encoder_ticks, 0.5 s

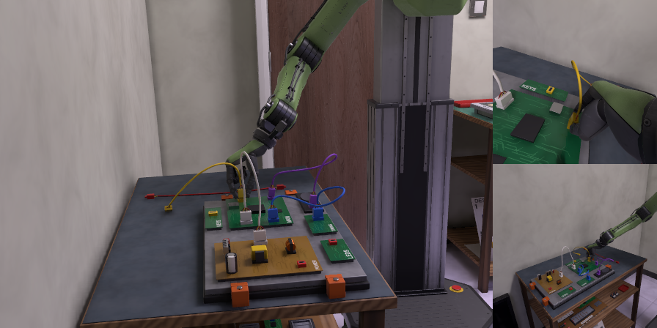R joints -3 40 64 -49 106, 389 -594 836, 32 -3 -95, -5 -100 1, 3, tips 10 35 123, 16 61 126, 7 45 62, -10 43 56. Torso joints 859. Base. Camera 1671 -613 1271, -96 3 -27, 4 100 -5
2014,2504,2775,1491,3251,3,10,35,123,16,61,126,7,45,62,-10,43,56,859,0,0,2048

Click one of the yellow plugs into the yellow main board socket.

2046,2491,2744,1456,3271,0,20,72,104,24,22,104,7,45,62,-10,43,56,858,0,0,2048
